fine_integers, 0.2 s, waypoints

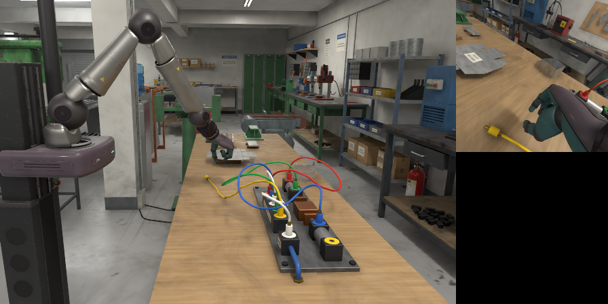R 512 314 102, -13 31 -94, 91 41 1, 10, tips 15 29 124, 15 64 125, 6 44 74, -10 40 66, -22 39 60. Base. Camera 604 -1061 450, -4 97 -22, 100 5 1
51241,31397,10183,-15462,-23926,-2801,972,1533,2902,12397,1518,6370,12521,603,4376,7421,-1002,4025,6569,-2163,3914,5956,0,0,0

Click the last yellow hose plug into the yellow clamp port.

46961,33615,7228,-14683,-22346,-4041,997,1535,2897,12399,1492,6440,12530,594,4363,7416,-1004,4028,6601,-2120,3914,5981,-1,-6,0
